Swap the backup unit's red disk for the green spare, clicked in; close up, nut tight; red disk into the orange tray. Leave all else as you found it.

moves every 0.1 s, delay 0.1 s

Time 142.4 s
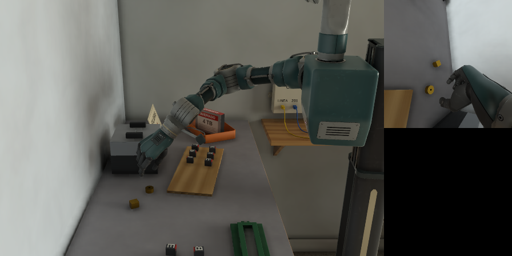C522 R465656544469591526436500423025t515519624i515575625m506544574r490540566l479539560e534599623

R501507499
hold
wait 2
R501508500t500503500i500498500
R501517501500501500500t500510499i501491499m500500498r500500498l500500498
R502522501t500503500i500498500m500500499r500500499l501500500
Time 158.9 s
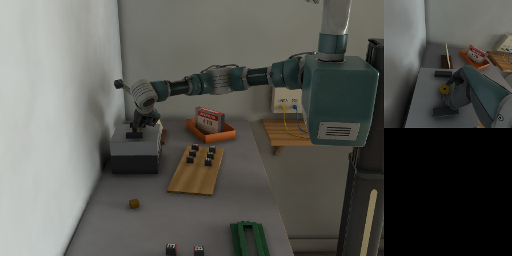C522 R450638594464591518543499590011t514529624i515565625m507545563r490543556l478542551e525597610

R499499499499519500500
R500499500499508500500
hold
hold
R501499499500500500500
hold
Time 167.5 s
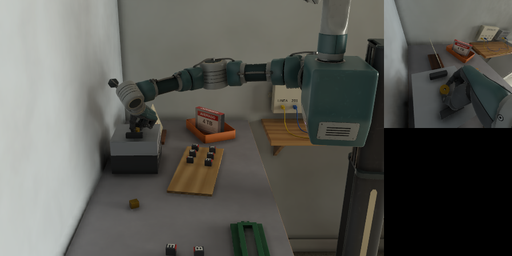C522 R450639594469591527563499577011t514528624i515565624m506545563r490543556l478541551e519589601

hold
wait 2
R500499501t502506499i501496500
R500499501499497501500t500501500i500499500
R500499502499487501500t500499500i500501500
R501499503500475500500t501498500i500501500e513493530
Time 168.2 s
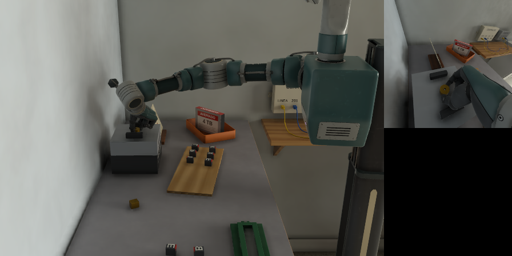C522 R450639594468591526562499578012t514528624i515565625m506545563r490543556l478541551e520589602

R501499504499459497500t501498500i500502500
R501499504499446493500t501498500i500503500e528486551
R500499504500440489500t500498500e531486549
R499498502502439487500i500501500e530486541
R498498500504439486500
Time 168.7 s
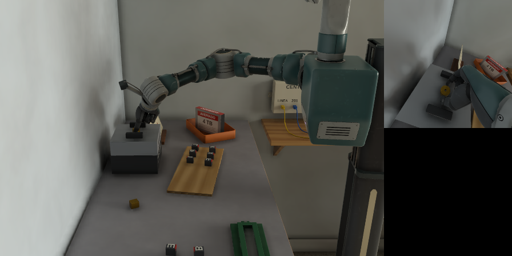C522 R449639595467594499493498600018t515523624i515569625m506545563r490543556l478541551e531583623

R497498499507439486500
R497499499510441489500t500498500i500501500m500499505r500498503l500499504
R498499498511443492500i500502500m500498507l500499503
R499498497512446495500i500503500m500498508r500498507l501498506
R499498496512448497500m500500506r500500504l500499503
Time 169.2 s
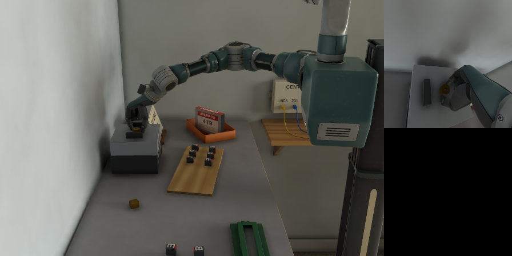C522 R449639595496600493410500543019t515522624i515570625m506543567r490542558l478541553e542580636

R499498497511451499500m500500502r500499503
R500499497511454501500m500500502r500500502l500500502
R502500498510456503500m500501502r500500502
R502500498510456505500m500501502r500500502
R503500498509456506500r500500502l501500502
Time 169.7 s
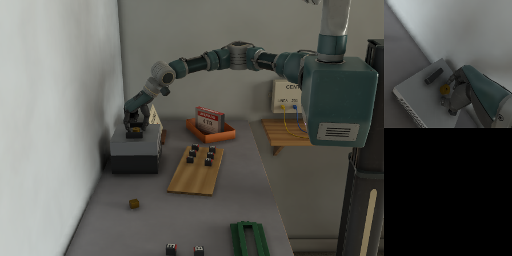C522 R449638595495599511408500460021t515521624i515572625m506543573r490541564l478539558e546581639

R503499498508456507500e498503499
R503500499507455508500e497515497
R502499500506453510500e496534493
R504502501504452510500e492545487
R503500502502449509500e481537476
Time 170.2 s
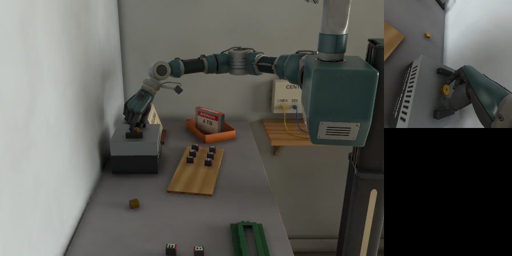C522 R449638595472595511464500407021t515521624i515572625m506544574r490541566l479539559e546589638

R502501502501447507500
R501501500500453505500
R500498500500463502500
R501498500501478500500
hold
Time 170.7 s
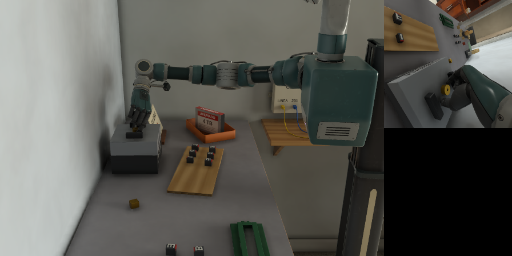C522 R449639595463591482543500410021t515521624i515572625m506544574r490541566l479539559e533596624

hold
hold
R501499498500501500500t500502500
Rt500508500i500494500
R501499498500502500500t500505500
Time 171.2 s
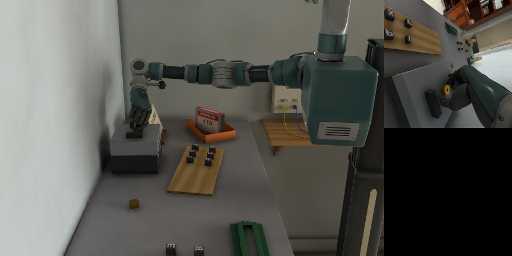C522 R449638595465591480550500413021t515522624i515572625m506544574r490541566l479539559e531595621

R501499499500504501500t500504499i500496499m500500499l500500499
R502499498500512501500t500501500i500501500m500500501l500499500
R502499498501523500500t500503500
R502499497501536497500t500501500i500499500m499500500e528507529
R501499496500547495500t501506499i501493499m500500498r500500498l500501498
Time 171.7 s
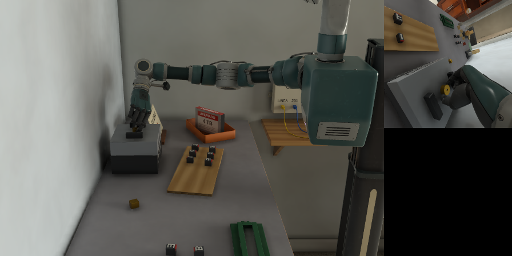C522 R449639595462591487534501406014t515527624i515569625m507544574r490541566l479539559e536598627

R500498495499551493500t501510498i501488498m500500497r500500497l501500497
R499498496497550491500m500500497l501501497
R498499498495549490500m500500497r500500497l501501497
R498499499493550491500t501510497i501489497m500500497r500500497e504490506
R498499499492550492500m500500497l500500498
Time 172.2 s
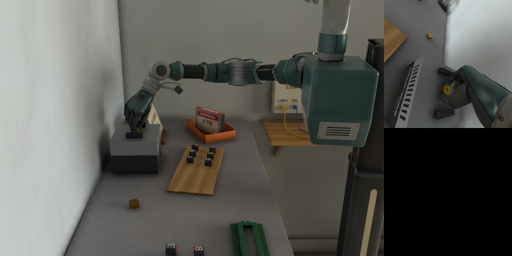C522 R449638595477596513452500412011t515529624i515567625m506544571r490541562l479539556e546597637

R499499501490550493500m500500497r500500497l500500498e500499500
R500499501489550495500
R500499502488552497500m500500497r500501497l500501498
R501499502487554499500
R502499502487556501500m500500497l500501498
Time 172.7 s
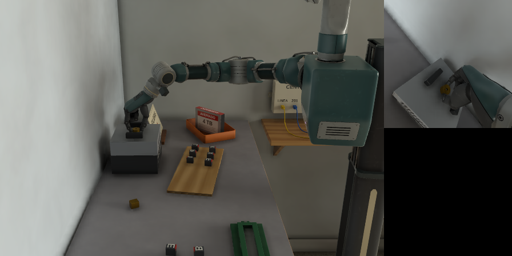C522 R449638595498600506402499482011t515529624i515567625m506544567r490541558l479540553e546596637

R503499502487558504500r499501498
R504499501487560507500e486509485
R505500500489561510500m500501499r500501499l500501499e483512480
R505500499491562512500e478513473
R504500496494562514500e474514465
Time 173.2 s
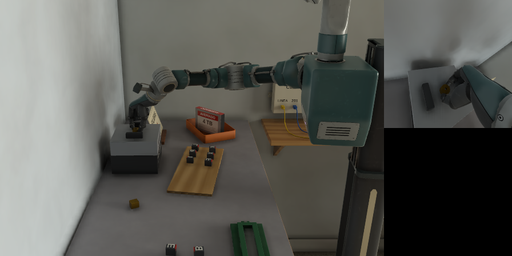C522 R449638595486598488434499575011t515529624i515566625m506544564r490542556l478541551e541601631

R503500495497560514500e472513459
R502500495499552511500t502512497i501492498e473508458
R500501495500544507500e471481465
R500500495501539504500t503511497r499501500e471455471
R499500497501536502500e472451468
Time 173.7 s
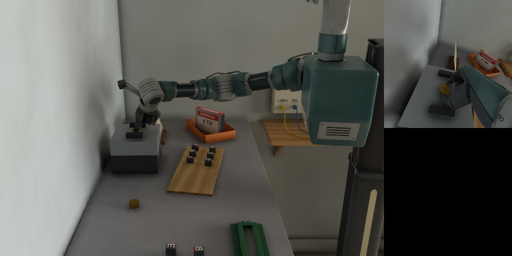C522 R450639594462592509525500597011t513529624i515565625m506545563r490542556l478542551e528603613

R499499498500532501500e478463466
R499499499500520500500
R500499500
R501499501499501500500
Rt505510498
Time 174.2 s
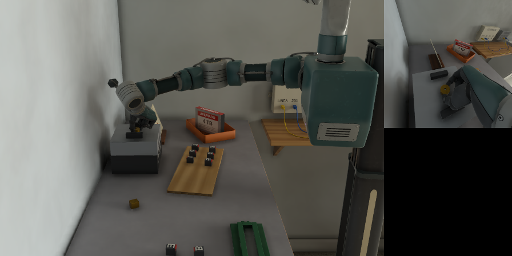C522 R449639594468591527563499578011t512529623i515565625m506545563r490543556l478542550e519588601

R501499499500500500500
hold
Rt505512497
hold
Rt504510498i501493498
Rt501504499i500497499
R500499501499499500500t500499500i500501500
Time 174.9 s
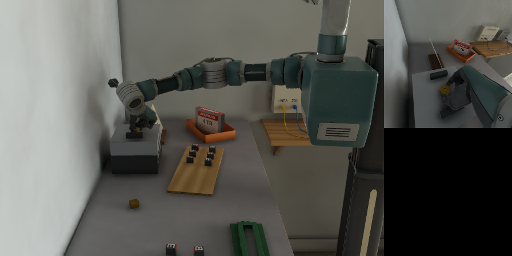C522 R449639594468591527563499577011t513528624i515565625m506545563r490543556l478542550e519588601

R501499502499490500500t500499500i500501500
R502499502499479500500t501498500i500502500
R502500503499464498500t501498500i500502500e518493539
R501499504499452496500t501497500i500504500
R501498503499445492500t500497500i500503500e530485549
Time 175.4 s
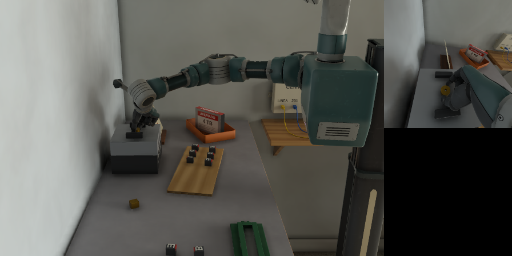C522 R449639595463592513531499595017t513525624i515568625m506545563r490543556l478542550e524587611

R500499502500443488500
R498499501503443486500m500500501
R497498500506443487500t501499500i500501500m500499505r500500503l500499501e524490528
R497498499508443489500m500498507r500498506l501498505
R497498498510443491500i500501500m500499507r501496505l501497505
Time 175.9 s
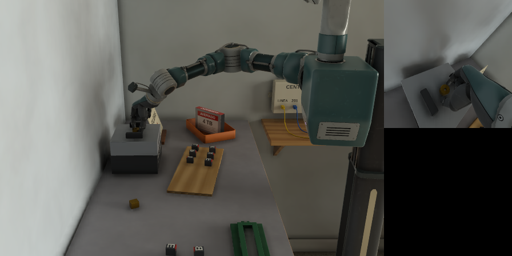C522 R449638595485598489436499577020t514522624i515571625m506544566r490543557l478541551e538581631

R498499497511443493500m500500506r500498505l501498506
R498498497512444495500r500501503
R499498497512448498500i500501500r500501503l500501503
R500499497512452501500m500500501r500500502l500500502
R501500497511454503500m500500501
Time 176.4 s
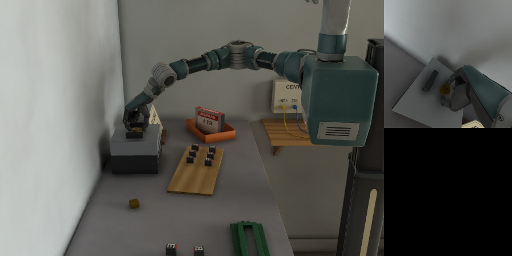C522 R449638595500600504400500491021t514522624i515572625m506543573r490541564l478539558e544579638

R502500498510455504500r500499501
R502499498509455505500
R503500498509456507500r500500501e501503501
R503500498508456508500e500513499
R503500500507455509500e497527496
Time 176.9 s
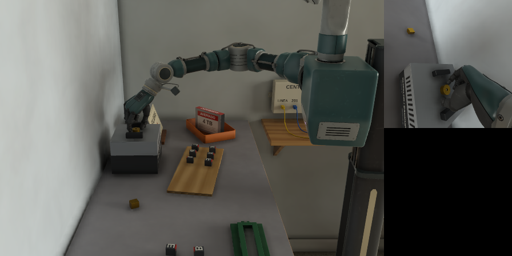C522 R449638595482597514437500423021t514522624i515573625m507543574r490540566l478539559e546582639

R503501501505453510500e494540491
R503501501503451511500e488539484
R503501501501456509500
R502500500500464506500
R501498500501477503500
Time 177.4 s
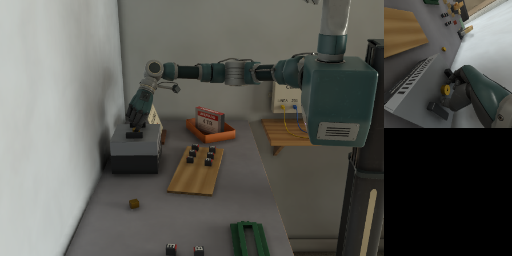C522 R449639595461592495510499401021t514522624i515573625m507543574r490540566l478539559e543597634

R501499499501490501500
R501499499
hold
hold
Rt501506500i500495500
R500499500501501500500t500510500i500490500
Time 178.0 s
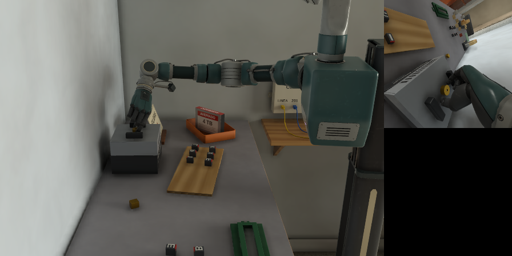C522 R449639595460591490524500403021t514522624i515573625m507543574r490540566l478539559e539597631

R500499500501502500500i500490500
R501499499500503500500t500503500i500497500r500500499
R501500499500508499500t501505498i501494498m500500497r500500497l501501498
R501500498500516498500t502509497i502491497
R500499498500529496500m500500497r500500497l501501497
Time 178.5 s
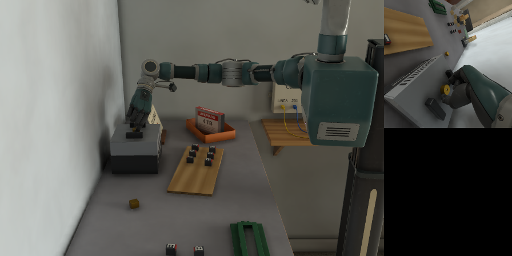C522 R449639595461592494516500401011t515529624i515567625m507543573r490540564l479539558e540597632

R500499498500540492500t501510498i501490498m500500497r500500497
R499498497498546490500i501489498m500500497l500500498
R499498497496548490500m500500497r500500497l500500498e508488509
R499499499494548491500m500500497l500500498
R499499500492548492500
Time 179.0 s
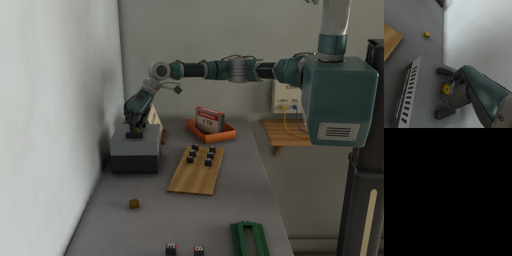C522 R449638595479597514446501416011t515530624i515567625m507543568r490540560l479540555e546594638

R499499500491549493500m500500497r500501497l500501498e499501499
R499499501490550495500
R499500501489551496500
R500500502488552499500i501489497m500501498r500501498l500501498
R501500502488552501500
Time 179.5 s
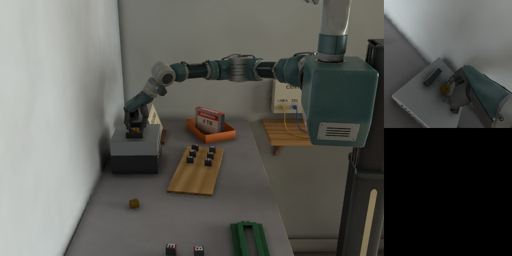C522 R449638595500600505401500487011t515529624i515567625m507543565r490541557l478541552e546593638

R502500502490545502500
R502500501492534502500
R501499500496519502500
R501499500
R501499500500501500500
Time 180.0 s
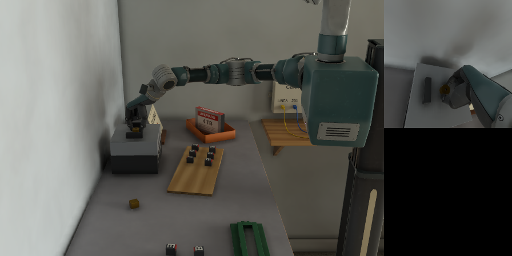C522 R449638595496600492411500545012t516528624i515566625m507544563r490542556l478542551e543596635

hold
R501499499500500500500
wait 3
Ri501492498m500501500r499501500
R501499500500497500500t500504499i501496499r500501500
R501499500502490499500t500499500i500501500m500499500r500499500
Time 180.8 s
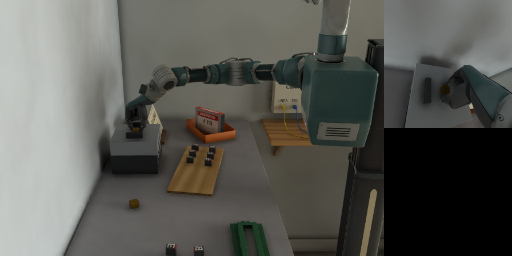C522 R449638595496600492411500545012t516529624i515566625m507545563r490542556l478542551e543596635

R500499499504480498500m500499500r500499500
R500499498507467498500t500498500i500502500
R500499496510457498500t500498500i500502500
R500499496511453500500t500496500i500504500
R500499496511452502500t499495500i500504500m500499505r500500502l500499504
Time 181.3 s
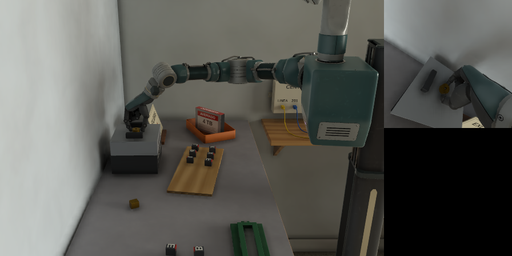C522 R449638596500600503400500496016t516526624i515569625m507544563r490541556l478542551e545595637

R502499497511452504500m500500506r500499506l500499503e502496503
R503499498510454505500i500501500m500501507r500499505l501498506
R503499499508462505500m499500506l500499503
R502499498505471505500m499500505r500500502l500500503
R501500498503484503500r500500502l500500502
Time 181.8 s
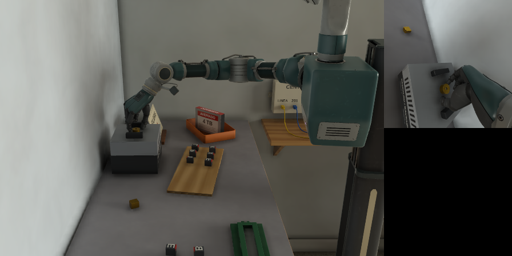C522 R449638595485598515430501428022t515521624i515572625m506544572r490540561l478540556e547594638

R501500499501494501500m500500502r500500502
Rr500500502
Rr500500502l501500501
R501499499t500503500i500498500r500500502l501499502
Rt500508500i500492500r500500502
R501499499500501500500t500512500i500489500
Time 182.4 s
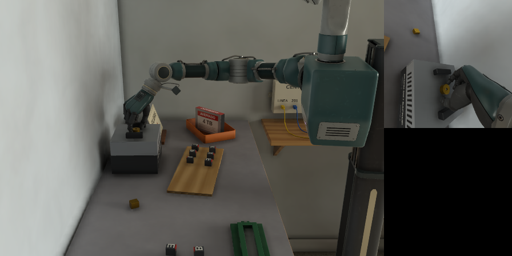C522 R449638595482597514437500422020t515523624i515572625m506543574r490540565l479539559e547595638

Rt500502500i500498500
R501499499501502500500t500506498i501493498m500500499r500500498l500501498
Rt501513495i502485495m500500497r500500497l500500497
R501500499500502500500t502519493i503480493l501500497
R501499499500507500500m500500497r500500497l501500497
